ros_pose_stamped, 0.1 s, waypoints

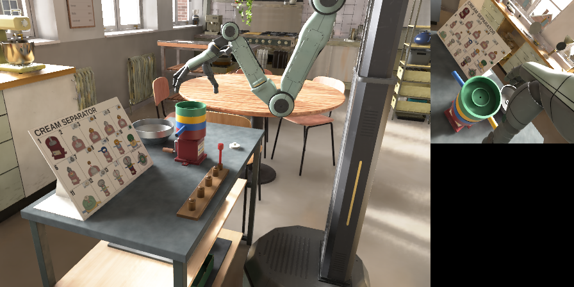R 530 101 286, 3 -2 -100, 93 37 2, 115, tips 19 -22 142, 27 134 144, 5 135 145, -16 136 140. Base. Camera 64 1337 599, 27 -88 -38, -95 -30 3
pose: {position: {x: 0.5296, y: 0.1013, z: 0.2862}, orientation: {x: 0.563, y: 0.826, z: 0.001, w: 0.019}}
gripper: {position: 0.1152}
thumb: {thumb_x: 0.0193, thumb_y: -0.0224, thumb_z: 0.1421}
index: {index_x: 0.0271, index_y: 0.1341, index_z: 0.1439}
middle: {middle_x: 0.0050, middle_y: 0.1345, middle_z: 0.1447}
ring: {ring_x: -0.0163, ring_y: 0.1357, ring_z: 0.1398}
base: {forward: 0.0000, left: 0.0000, turn_left: 0.000}

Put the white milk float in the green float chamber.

pose: {position: {x: 0.5111, y: 0.0295, z: 0.2637}, orientation: {x: 0.536, y: 0.844, z: -0.001, w: 0.012}}
thumb: {thumb_x: 0.0192, thumb_y: -0.0099, thumb_z: 0.1481}
index: {index_x: 0.0271, index_y: 0.1213, index_z: 0.1494}
middle: {middle_x: 0.0050, middle_y: 0.1215, middle_z: 0.1494}
ring: {ring_x: -0.0163, ring_y: 0.1231, ring_z: 0.1454}
